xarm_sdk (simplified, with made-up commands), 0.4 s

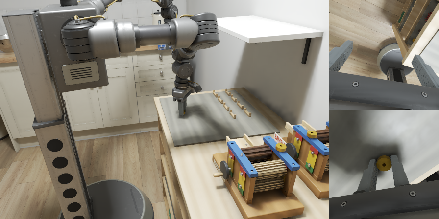R 455 -94 29, 0 1 -100, -69 -72 0, 26. L 552 310 220, 0 0 -100, 0 -100 0, 110. Base. Camera 68 -1049 575, 27 85 -46, 95 -32 -5
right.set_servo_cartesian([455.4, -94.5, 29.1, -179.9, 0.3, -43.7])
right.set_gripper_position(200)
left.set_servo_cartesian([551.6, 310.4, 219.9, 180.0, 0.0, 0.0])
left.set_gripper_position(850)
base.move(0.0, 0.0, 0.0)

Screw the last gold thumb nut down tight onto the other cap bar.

right.set_servo_cartesian([450.2, -165.4, 69.3, -179.8, 0.1, -28.0])
right.set_gripper_position(11)
left.set_servo_cartesian([551.6, 310.3, 220.1, 180.0, 0.0, 0.0])
